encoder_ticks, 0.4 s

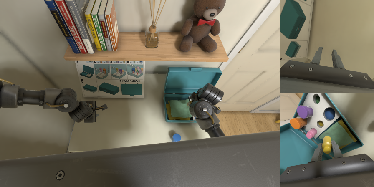R joints -1 17 -17 115 62 -99 86, 414 -339 932, 27 -5 -96, -76 60 -24, 30. L joints 65 35 -117 108 -39 -50 53, 435 221 886, 37 -4 -93, -93 7 -37, 32. Torso joints 941. Base. Head -6 60. Camera 115 -7 1619, 49 -5 -87, -10 -99 0
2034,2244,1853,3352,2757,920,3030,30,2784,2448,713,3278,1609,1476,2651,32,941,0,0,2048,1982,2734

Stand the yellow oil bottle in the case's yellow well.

2114,2240,1969,3173,2728,802,2903,24,2783,2448,713,3279,1610,1475,2651,32,941,0,0,2048,1983,2733
